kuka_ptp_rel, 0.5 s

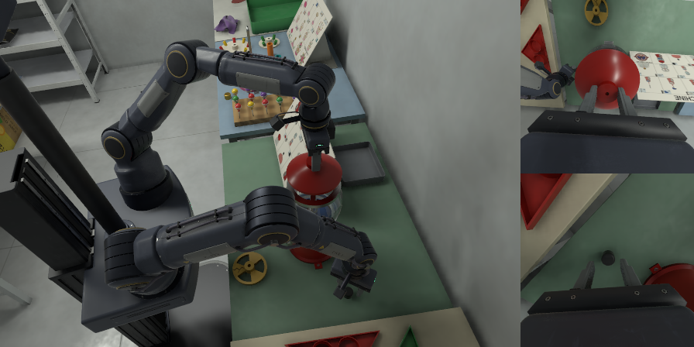R joints 6 64 -13 73 -13 40 -46, 564 -291 55, 0 0 -100, -69 72 0, 47. L joints -32 55 10 48 -24 90 31, 530 -84 401, 0 -1 -100, 18 98 -1, 37. Torso joints 580. Base. Camera 299 -638 1050, 11 65 -75, 96 -27 -10

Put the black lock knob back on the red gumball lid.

L: PTP_REL {A1 0.38, A2 -0.06, A3 -0.10, A4 1.69, A5 -0.02, A6 -1.62, A7 0.23}
L: GRIP(0.0)
